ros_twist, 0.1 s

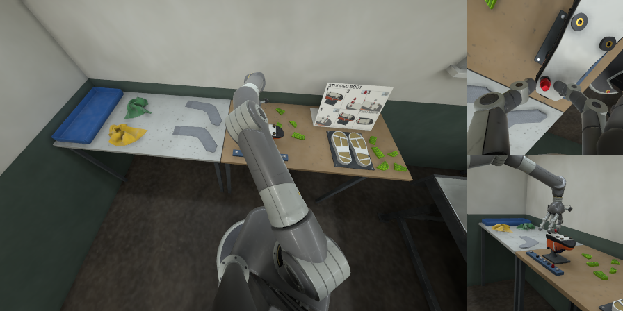R 646 402 178, 0 0 -100, -67 -74 0, 29, tips 0 -27 176, 30 126 156, 0 25 178, -30 126 155. Camera -1 188 934, 44 23 -87, 45 -89 0

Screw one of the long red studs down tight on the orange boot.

twist: {linear: {x: 0.002, y: -0.004, z: 0.002}, angular: {x: -0.01, y: 0.00, z: 2.02}}
gripper: {position: 0.029}
thumb: {thumb_x: 0.000, thumb_y: 0.000, thumb_z: 0.000}
index: {index_x: 0.000, index_y: 0.000, index_z: 0.000}
middle: {middle_x: 0.000, middle_y: 0.000, middle_z: 0.000}
ring: {ring_x: 0.000, ring_y: 0.000, ring_z: 0.000}
